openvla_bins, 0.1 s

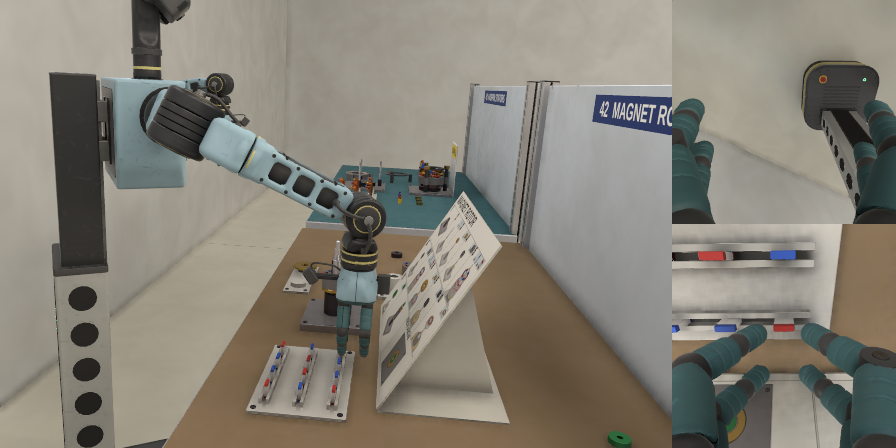R 30 200 989, -5 97 23, 9 -22 97, 24, tips 18 -20 131, 19 20 131, -19 20 131, -19 -20 131. L -355 -200 1788, -5 97 23, 43 23 -87, 112, tips 19 66 131, 19 -66 131, -19 -66 131, -19 66 131. Base. Camera 1314, 5 -97 -23

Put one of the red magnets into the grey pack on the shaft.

128 130 129 128 128 128 54 128 128 128 128 128 128 128 128 128 128 128 128 128 128 128 128 128 128 255 128 128 128 128 128 128 128 128 128 128 128 128 128 128 128
